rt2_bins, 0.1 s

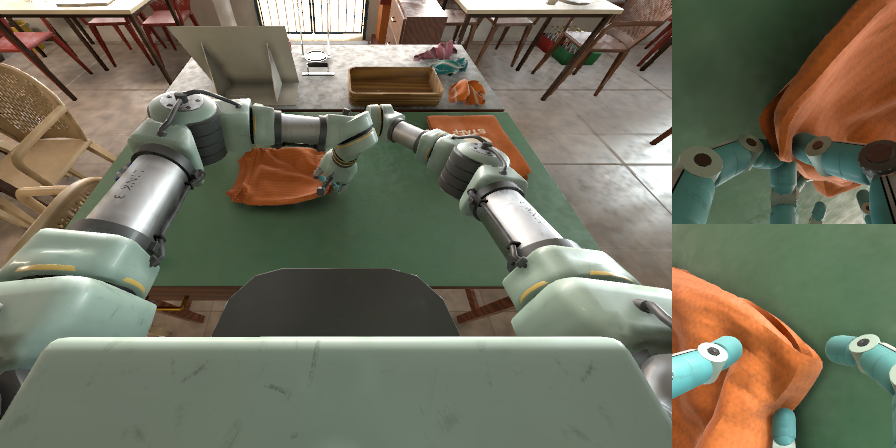R 710 19 835, 34 55 -76, -8 -79 -61, 64, tips 0 -41 147, 35 20 147, -34 19 146. L 551 14 870, 31 22 -93, -5 98 21, 2, tips 0 14 144, 5 -5 141, -5 -3 142. Base. Head 0 58. Camera 96 -1 1372, 53 0 -85, 0 -100 0

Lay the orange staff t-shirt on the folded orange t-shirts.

0 128 131 128 128 128 128 136 128 128 128 128 128 128 128 128 128 128 128 128 128 128 128 217 128 128 128 128 128 128 128 128 128 128 128 128 128 128
